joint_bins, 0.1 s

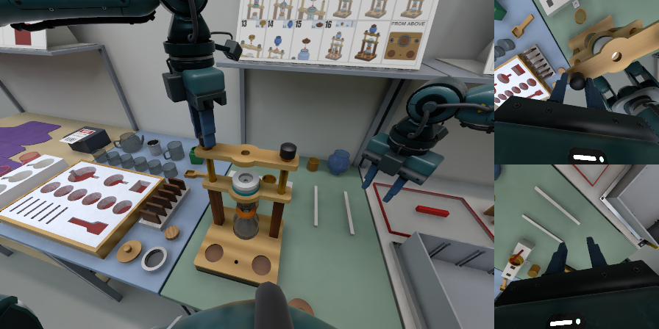R joints 125 52 -124 108 -72 79 95, 438 -260 962, 1 -1 -100, -74 -67 0, 38. L joints 130 33 -106 99 -56 92 13, 412 122 1097, 0 0 -100, -76 -65 0, 33. Torso joints 337. Base. Head 6 39. Camera 115 9 1276, 77 8 -63, 10 -99 0

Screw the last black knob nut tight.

128 128 128 128 128 128 128 88 132 127 123 127 131 125 166 76 128 128 128 128 128 128
